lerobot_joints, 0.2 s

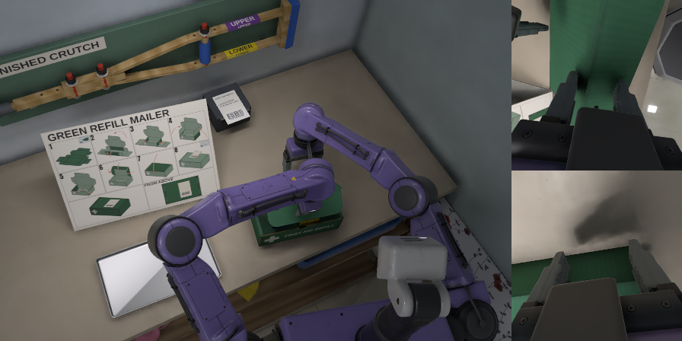R joints 110 -7 43 43 -4 -100 59, 604 -27 859, -12 -1 -99, 9 -100 0, 80. L joints 128 27 74 110 -43 -94 22, 444 35 968, 24 -1 -97, -97 -10 -24, 48. Torso joints 625. Base. Camera -110 333 2110, 50 -15 -85, -19 -98 7
{"right_j1.pos": 110.4, "right_j2.pos": -6.6, "right_j3.pos": 43.0, "right_j4.pos": 42.6, "right_j5.pos": -4.5, "right_j6.pos": -100.3, "right_j7.pos": 59.0, "right_grip.pos": 85, "left_j1.pos": 128.4, "left_j2.pos": 27.0, "left_j3.pos": 73.7, "left_j4.pos": 110.2, "left_j5.pos": -42.9, "left_j6.pos": -93.6, "left_j7.pos": 21.8, "left_grip.pos": 51, "t1.pos": 624.7, "forward.pos": 0.0, "left.pos": 0.0, "turn_left.pos": 0.0}

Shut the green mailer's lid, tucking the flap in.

{"right_j1.pos": 110.0, "right_j2.pos": -11.3, "right_j3.pos": 43.4, "right_j4.pos": 40.9, "right_j5.pos": -3.1, "right_j6.pos": -100.0, "right_j7.pos": 62.1, "right_grip.pos": 85, "left_j1.pos": 129.0, "left_j2.pos": 26.6, "left_j3.pos": 72.9, "left_j4.pos": 112.6, "left_j5.pos": -46.0, "left_j6.pos": -92.2, "left_j7.pos": 23.8, "left_grip.pos": 51, "t1.pos": 624.7, "forward.pos": 0.0, "left.pos": 0.0, "turn_left.pos": 0.0}
